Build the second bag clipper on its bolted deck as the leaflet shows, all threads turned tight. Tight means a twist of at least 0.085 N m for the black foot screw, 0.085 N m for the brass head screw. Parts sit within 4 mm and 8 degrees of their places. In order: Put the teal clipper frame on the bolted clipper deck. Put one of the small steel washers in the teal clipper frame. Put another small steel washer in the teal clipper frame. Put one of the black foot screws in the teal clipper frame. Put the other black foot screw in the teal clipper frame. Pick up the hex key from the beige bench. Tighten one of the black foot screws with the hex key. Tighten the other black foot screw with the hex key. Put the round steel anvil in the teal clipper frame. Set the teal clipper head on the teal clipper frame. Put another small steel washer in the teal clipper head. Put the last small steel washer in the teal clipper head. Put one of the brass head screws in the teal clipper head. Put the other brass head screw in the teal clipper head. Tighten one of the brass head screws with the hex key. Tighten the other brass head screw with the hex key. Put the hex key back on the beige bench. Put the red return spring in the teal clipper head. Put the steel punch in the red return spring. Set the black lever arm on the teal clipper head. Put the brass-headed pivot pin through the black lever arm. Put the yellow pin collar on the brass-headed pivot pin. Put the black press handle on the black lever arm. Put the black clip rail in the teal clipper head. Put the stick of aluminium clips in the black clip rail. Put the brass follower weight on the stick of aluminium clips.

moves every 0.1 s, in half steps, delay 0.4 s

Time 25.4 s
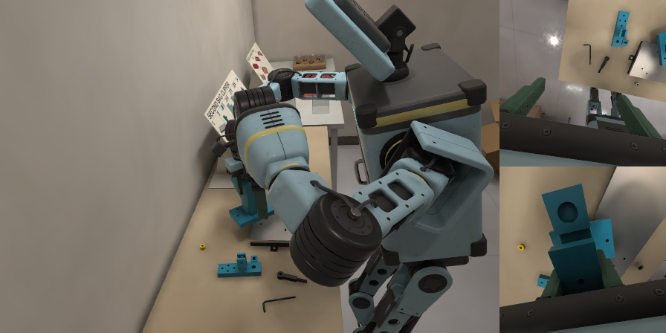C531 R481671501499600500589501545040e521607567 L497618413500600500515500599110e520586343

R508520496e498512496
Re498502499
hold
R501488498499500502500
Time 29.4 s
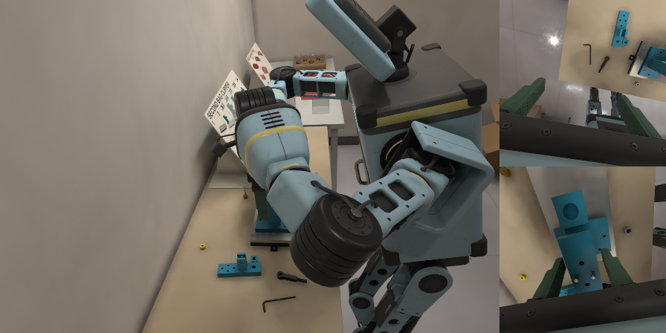C531 R503669496499600499599500483056e522607569 L497618413500600500515500599110e520586343

R509536607
R509538607e578512569
R512536607
R514536606
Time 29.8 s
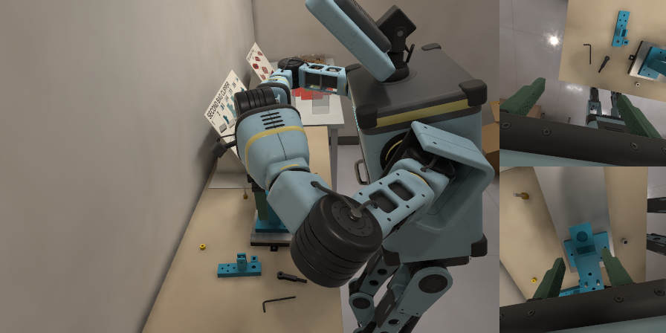C531 R504662508499600499599500483056e530602580 L497618413501600500515500599110e520586343

R520538606
R523538605
R529534605
R534532604
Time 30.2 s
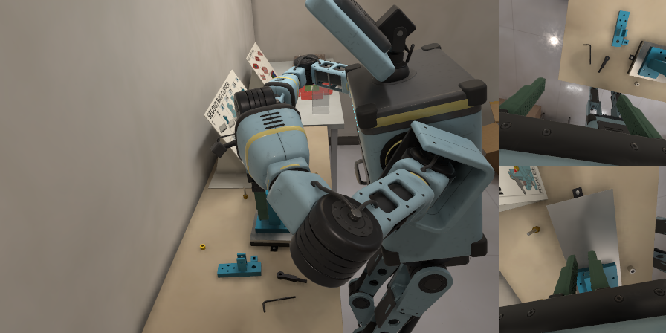C531 R506671534499600499599500484018e547606596 L497618413500600500515500599110e520586343

R537534603
R538534602
R541534601
R541532601
